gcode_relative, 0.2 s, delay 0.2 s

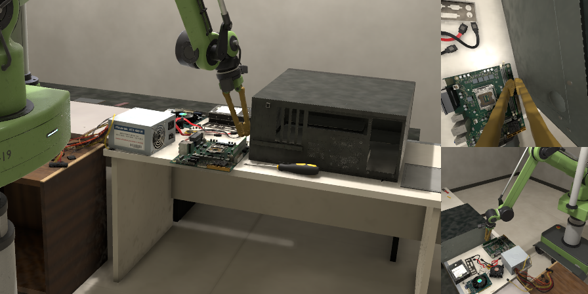R 313 803 67, 28 10 -95, 96 -3 28, 0. Camera 774 -882 607, -28 90 -32, 95 31 4

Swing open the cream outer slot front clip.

G91 G1 X-0.4 Y-36.3 Z-0.6 A-3.4 B-0.7 C-0.3 S0.0
